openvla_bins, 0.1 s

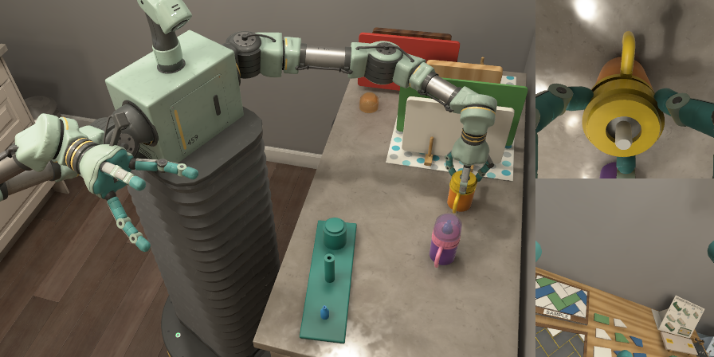R -176 36 917, 83 44 -34, -55 54 -63, 142, tips 0 -82 147, 71 41 147, -71 41 147. L 538 3 1559, 10 70 70, 99 -17 3, 59, tips 0 36 146, 33 -18 145, -34 -18 145. Base. Camera 1259, -9 -70 -71

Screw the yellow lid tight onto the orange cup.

128 128 128 128 128 128 255 128 128 128 128 128 128 128 128 128 127 128 127 131 151 151 79 128 128 128 128 128 128 128 128 128 128 128 128
